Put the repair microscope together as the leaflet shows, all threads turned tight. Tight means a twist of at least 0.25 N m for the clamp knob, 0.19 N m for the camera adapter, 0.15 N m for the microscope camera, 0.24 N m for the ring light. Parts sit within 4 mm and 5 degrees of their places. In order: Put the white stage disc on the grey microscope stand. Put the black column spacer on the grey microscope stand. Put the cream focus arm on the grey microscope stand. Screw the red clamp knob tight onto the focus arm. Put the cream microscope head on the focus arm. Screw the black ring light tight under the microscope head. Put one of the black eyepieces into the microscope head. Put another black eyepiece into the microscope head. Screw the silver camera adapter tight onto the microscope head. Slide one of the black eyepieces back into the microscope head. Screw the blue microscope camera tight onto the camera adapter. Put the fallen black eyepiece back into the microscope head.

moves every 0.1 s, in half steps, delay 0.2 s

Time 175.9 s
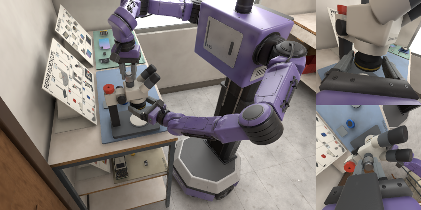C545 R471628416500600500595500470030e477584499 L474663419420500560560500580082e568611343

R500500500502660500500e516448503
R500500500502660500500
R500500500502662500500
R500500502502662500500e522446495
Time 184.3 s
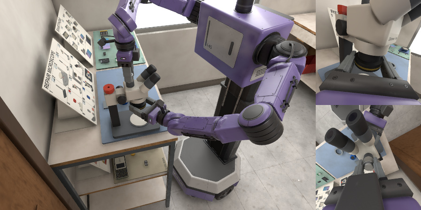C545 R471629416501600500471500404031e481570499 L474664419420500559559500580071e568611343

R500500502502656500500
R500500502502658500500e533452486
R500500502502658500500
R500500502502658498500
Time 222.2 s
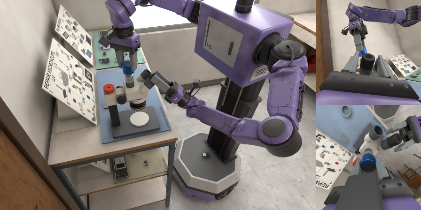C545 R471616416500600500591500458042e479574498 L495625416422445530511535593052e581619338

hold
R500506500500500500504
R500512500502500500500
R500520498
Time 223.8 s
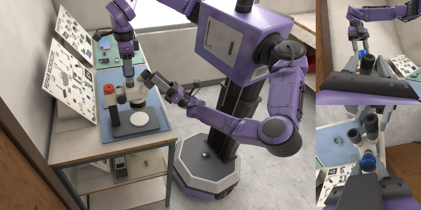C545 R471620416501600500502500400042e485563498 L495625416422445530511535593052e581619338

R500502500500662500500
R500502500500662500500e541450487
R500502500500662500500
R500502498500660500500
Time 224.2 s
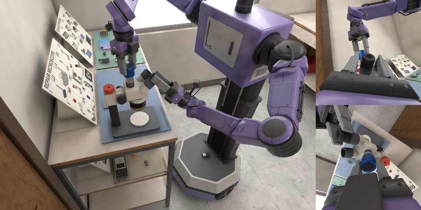C545 R471620416501600499425500433042e490555497 L495625416422445530511535593052e581619338

R500500498500660500500e552454475
R500500498502662500500
R500500498502662500500
R500502498500662500500e557464464
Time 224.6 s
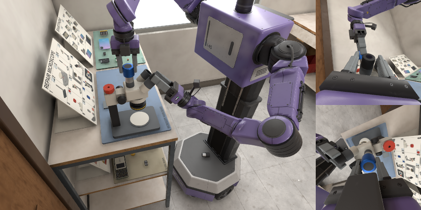C545 R471620416500600499401500513042e498548494 L495625416422445530511535593052e581619338

R500502498500662500500
R500502498500662500500
R500502498500662500500
R500502498500662500500e559482456
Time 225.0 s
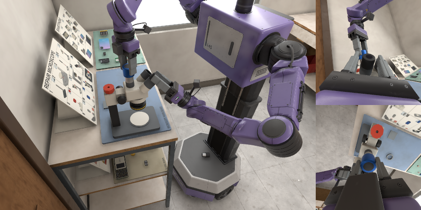C545 R471620416500600500446500584042e507542488 L495624416422445530511535593052e581619338

R500502498500662500500
R500502498500660500500e551494457
R498502498502660500500e538498466
R498502500502660500500e524500478
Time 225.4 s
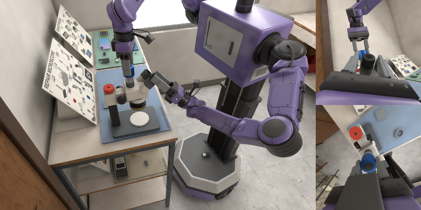C545 R471620416500600500529500596042e517540481 L495624416422445530511535593052e581619338

R498502500502662500500e521502479
R500502500502662500500
R500502500502654500500
R500502500502614500500
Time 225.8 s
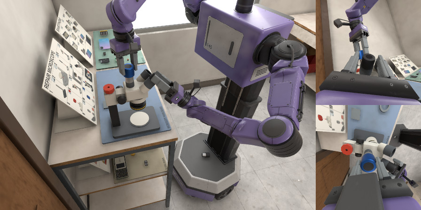C545 R471620415500600500592500540042e521540478 L495624416422445530511535593052e581619338

hold
hold
hold
hold
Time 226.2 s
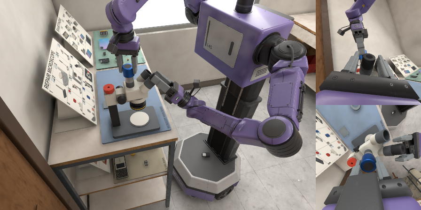C545 R471620415500600501598500482042e525540474 L495625416422445530511535593052e581619338

hold
R500500500500454500513
R500500500498406500500e466494530
R500500500498366500500
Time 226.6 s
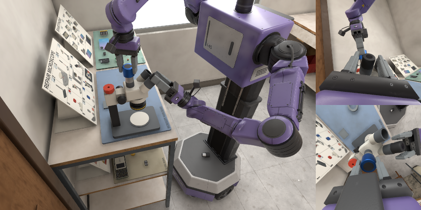C545 R471620415500600501598500481043e525540474 L495625416422445530511535593052e581619338

R500498502498350500500
R500500502500346500500
R500498500500344500500e443508544
R500500500500342500500
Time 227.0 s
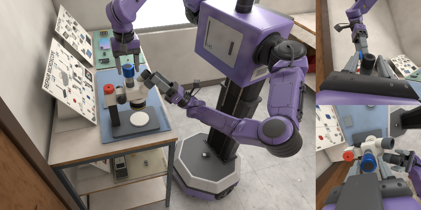C545 R471620415500600500589500545055e518540480 L495625416422445530511535593052e581619338

R500500500500342500500
R498500502500342500500
R500500500500344500500e439526540
R500498500500344500500
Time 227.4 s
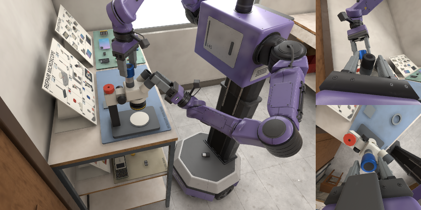C545 R471620415500600500525500597055e509542487 L495625416422445530511535593052e581619338

R500500500500344498500
R498500500500344498500
R500500500500344500500e444542530
R500500500498344500500
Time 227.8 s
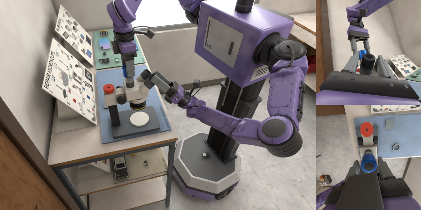C545 R471620415500600500445500583055e500546492 L495625416422445530511535593052e581619338

R500498500498342500500
R500500500500342500500
R500500500500342500500e457550517
R500500500500344500500
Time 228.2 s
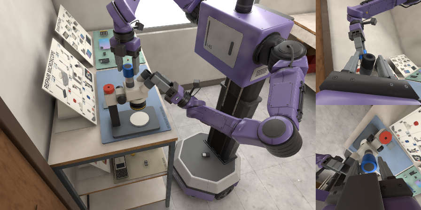C545 R471620415500600500401500514055e492553496 L495625416422445530511535593052e581619338

R500500500500344500500
R498500502500344500500e463554512
R500500500500344500500
R500500500500344500500
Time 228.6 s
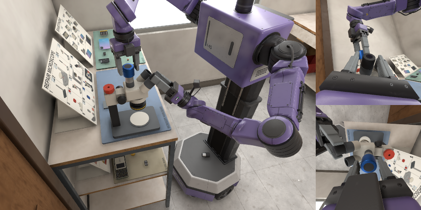C545 R471620415500600500423500436055e486561498 L495625416422445530511535593052e581619338

R500500500498342500500e470556504
R500500500498342500500
R500500500500342500500e474560500
R500500502500344500500
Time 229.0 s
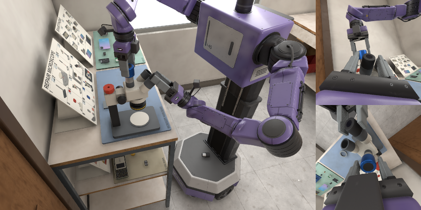C545 R471620415500600500497500400055e481569499 L495625416422445530511535593052e581619338

R498500502500344500500
R498500500500344500500e484556495
R500500500500342500500
R500500500500342500500e487562487
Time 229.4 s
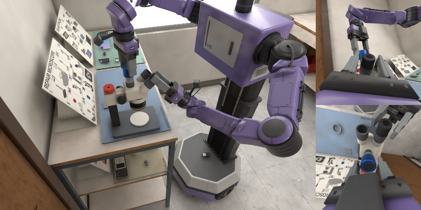C545 R471620416500600500572500431055e478578498 L495625416422445530511535593052e581619338

R500500500500344500500
R500500500500344500500
R500500500500352500500
R500500500500390500500e497542486
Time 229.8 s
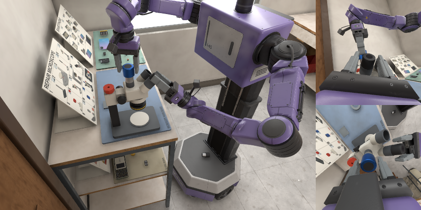C545 R471620415500600500600500508055e476587496 L495625416422445530511535593052e581619338

R500502500500434500500
hold
hold
hold
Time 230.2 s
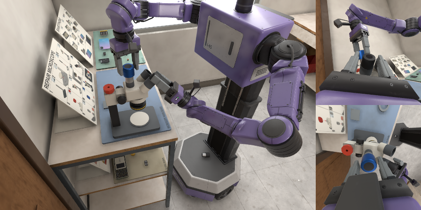C545 R471620415500600500579500561055e476592495 L495625416422445530511535593052e581619338

hold
R500498500500500500482
hold
hold
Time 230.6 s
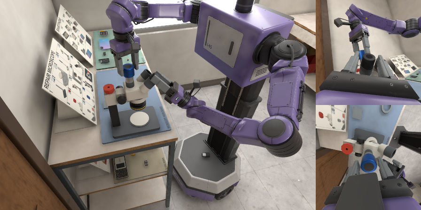C545 R471620415500600500578500563048e476592495 L495625416422445530511535593052e581619338

R500500500
R500500500500508500500
R500500500500548500494
R500500500500594498500
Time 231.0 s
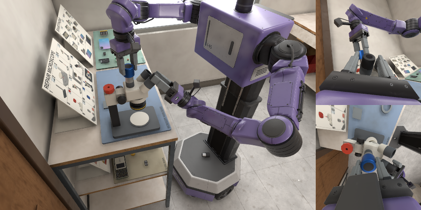C545 R471620416500600500578500562042e476592495 L495625416422445530511535593052e581619338

R500500500500632498500e505450514
R500500500500650500500
R500500500500656500500e509446513
R500500500500658500500
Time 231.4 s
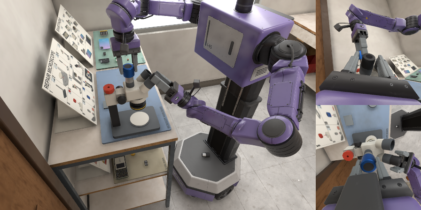C545 R471620416500600500599500510042e476586497 L495625416422445530511535593052e581619338

R500500500500658500500
R500500500500658500500e516446507
R502500500500658500500
R502500500500658500500
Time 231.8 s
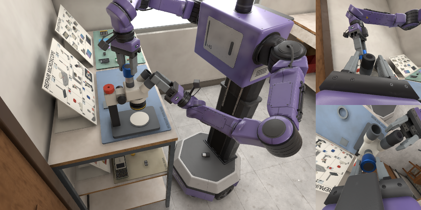C545 R471620416500600500574500432042e479577498 L495625416422445530511535593052e581619338

R502500500500658498500e522446501
R502500500500658498500
R502500500500658500500e524450498
R502500500500658500500
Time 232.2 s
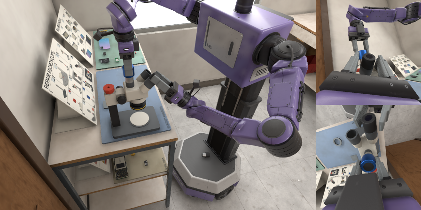C545 R471620416500600500498500400042e482568499 L494625416422445530511535593052e581619338

R502500500500658500500
R502500500500660500500e535448490
R502500498500660500500
R500500498500660500500
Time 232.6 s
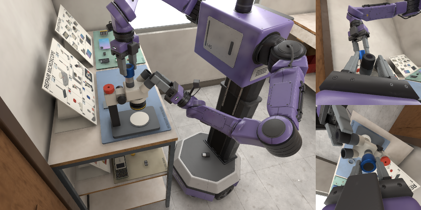C545 R471620416500600500424500435042e487560498 L494625416422445530511535593052e581619338

R500500498502658500500e541454481
R500500500500658500500
R500500500500658500500
R500500500500658500500e550458475
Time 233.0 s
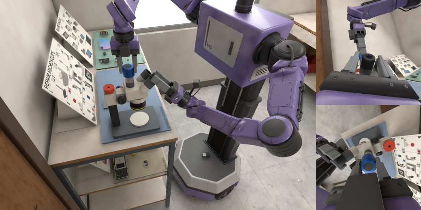C545 R471620416500600500401500515042e493552495 L495624416422445530511535593052e581619338

R500500500500658500500
R500500500500658500500
R500500500500660500500e554468466
R500500500500660500500
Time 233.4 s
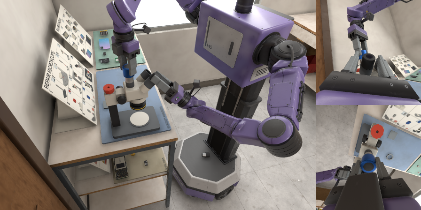C545 R471620416500600500445500584042e501546491 L495625416422445530511535593052e581619338

R500500500500660500500
R500500500500658500500
R500500500500658500500e557484458
R500500500502658500500
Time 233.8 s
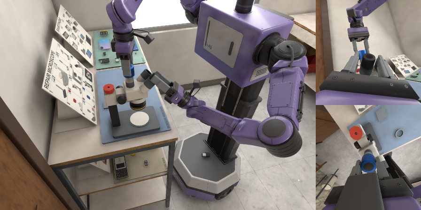C545 R471620416500600500527500596042e510541486 L495625416422445530511535593052e581619338

R500500500502658500500
R500500500502650500500
R500500500502612500500
hold
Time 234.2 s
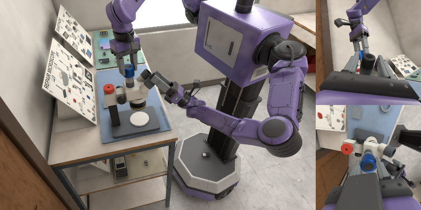C545 R471620416500600500590500544042e519540479 L495625416422445530511535593052e581619338

R500500500500528500500
hold
hold
hold
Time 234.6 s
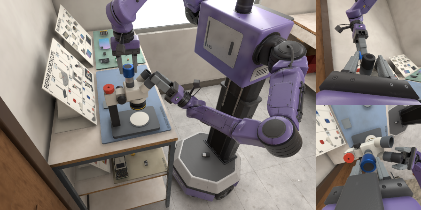C545 R471620416500600500599500517042e522540477 L495625416422445530511535593052e581619338

R500500500500454500513e479500517
R500500500500406500500
R500500500500366500500
R500500502500350500500
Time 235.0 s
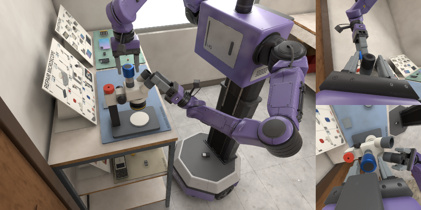C545 R471620415500600500594500534055e520540478 L495625416422445530511535593052e581619338

R500500500500344500500e441510542
R500500500500342500500
R500500500500342500500
R500498500500342500500
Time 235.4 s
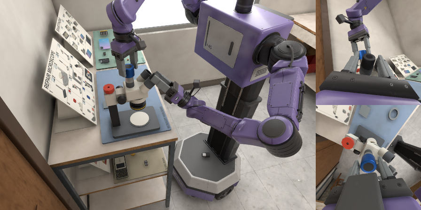C545 R471620415500600500540500592055e512541485 L495624416422445530511535593052e581619338

R500500500500342500500e439530538
R500500500500342500500
R500500500500342498500
R498498500500342498500e444542530
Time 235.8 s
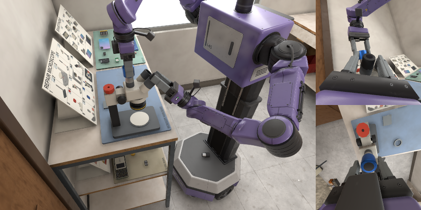C545 R471620415500600500458500591055e503545490 L495625416422445530511535593052e581619338

R498498500500342500500
R498500500498342500500
R500500500498342500500e450548523
R500500502500342500500
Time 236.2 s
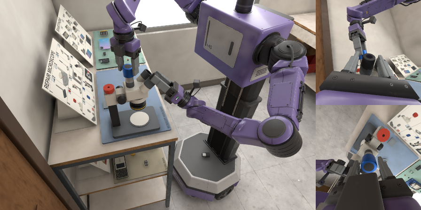C545 R471620415500600500404500528055e494551495 L495625416422445530511535593052e581619338

R500500502500342500500
R500500500500342500500e459554513
R500500500500342500500
R500500500500342500500
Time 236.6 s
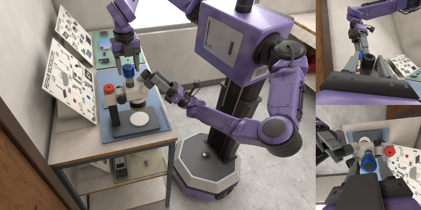C545 R471620416500600500415500447055e487559497 L495625416422445530511535593052e581619338

R498500500498342500500e469556508
R500500500498342500500
R500500500500342500500e472560502
R500500500500342500500
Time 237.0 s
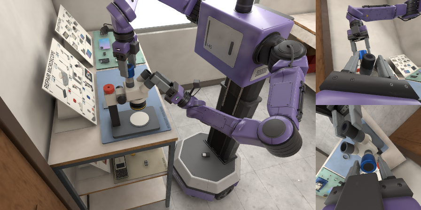C545 R471620415500600500484500401055e482567499 L495625416422445530511535593052e581619338

R500500500500342500500
R500500500500342500500e480560495
R500500500498342500500
R500500500498340500500
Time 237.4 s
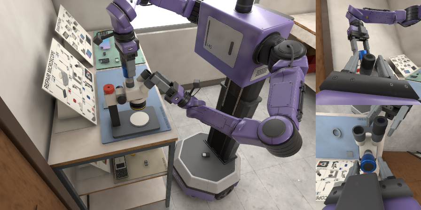C545 R471620415500600500563500423055e479576498 L495625416422445530511535593052e581619338

R500500500500342500500
R500500502500342500500e491554489
R500500500500342500500
R500500500500350500500e495560488
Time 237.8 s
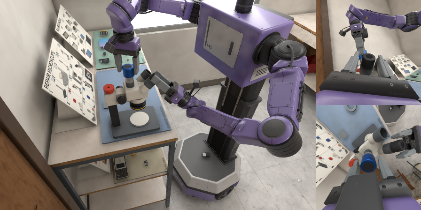C545 R471620415500600500600500497055e477584497 L495625416422445530511535593052e581619338

R500500500500388500500
R500502500500434500500
R500500500
hold
